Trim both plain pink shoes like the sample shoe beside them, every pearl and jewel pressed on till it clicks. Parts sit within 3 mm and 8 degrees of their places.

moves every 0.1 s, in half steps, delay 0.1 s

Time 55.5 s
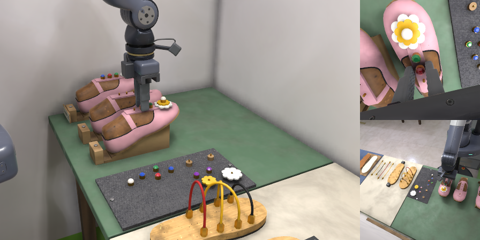C527 R476598462500600500547500412020e427475435

hold
R500498500500500500480
hold
hold
hold
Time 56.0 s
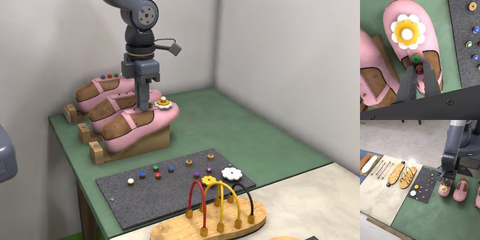C527 R476598462500600500547500412013e427475435

hold
R499498498
R499496498
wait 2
R499494498500500500510
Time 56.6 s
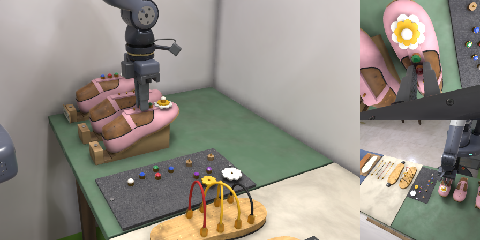C527 R476598462500600500547500412013e427475435

R499494498500500500507
R499498498
hold
R501490497
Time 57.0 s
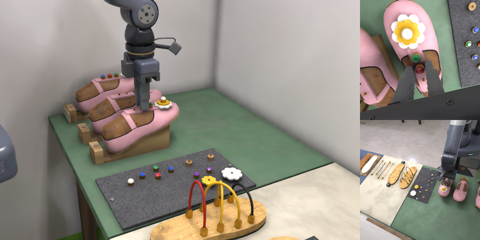C527 R476598462500600500547500412020e427475435

R503470491
R516464470
R536474442
R547494423500500500504
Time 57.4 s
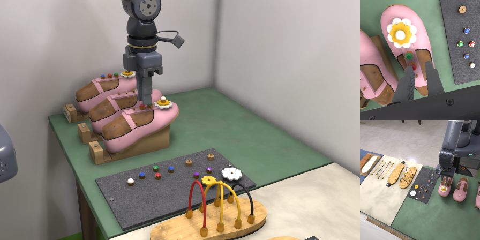C527 R480592456500600500547500412020e425473430

R551516418
R548538424
R542556433
R534574443
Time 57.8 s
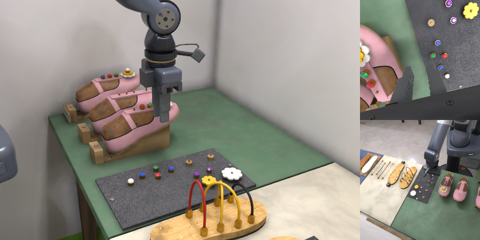C527 R489598441500600500547500412024e432476426

R524584460
R515582476
R507568488
R501544494
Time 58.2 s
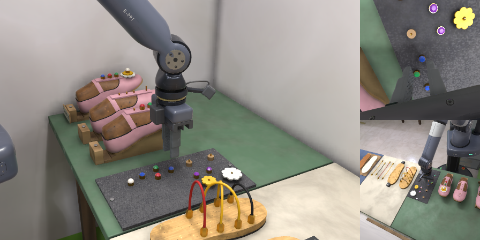C527 R494615433500600500547500412024e445486423

hold
R500500500
hold
hold
hold
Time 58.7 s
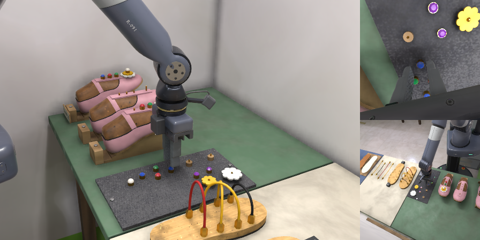C527 R494619433500600500547500412024e449489424

hold
R498498501
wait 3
R496510498
R496520498
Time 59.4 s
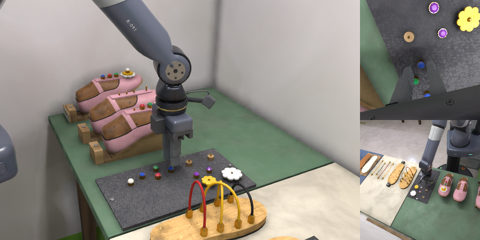C527 R494619433500600500547500412024e448489424

R498522497
R499520498
R500514500
R500508500
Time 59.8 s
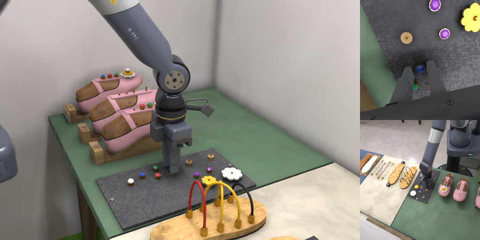C527 R494624433500600500547500412024e451493424

hold
R497500499
R497498499500500500476
hold
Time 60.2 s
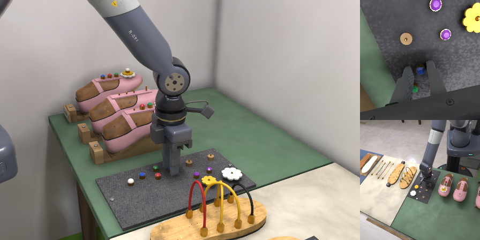C527 R494625433500600500547500412024e452493424

hold
hold
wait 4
R499494498
R499474498
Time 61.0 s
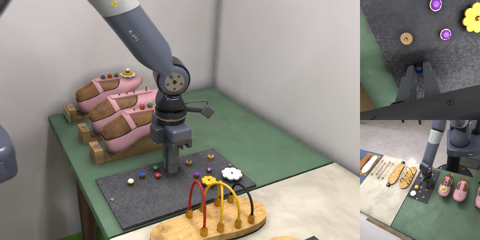C527 R494625433500600500547500412013e451493424

R498450501
R491424508
R484406516
R471406529
